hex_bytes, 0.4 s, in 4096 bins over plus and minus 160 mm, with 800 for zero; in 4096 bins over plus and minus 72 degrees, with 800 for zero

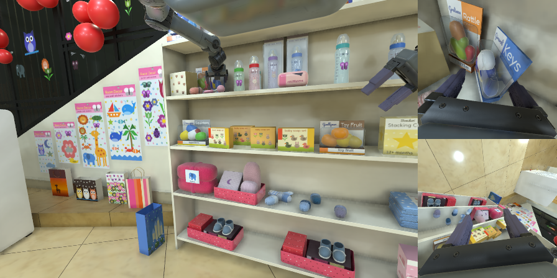R 466 3 616, -61 72 34, -79 -58 -20, 70. L 51 -142 1319, -1 42 91, 100 0 1, 94. Base. Camera 937, -1 15 99, 100 5 0

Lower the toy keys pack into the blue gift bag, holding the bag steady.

8008008008008008004168768078FF7FC8008016CF800800800
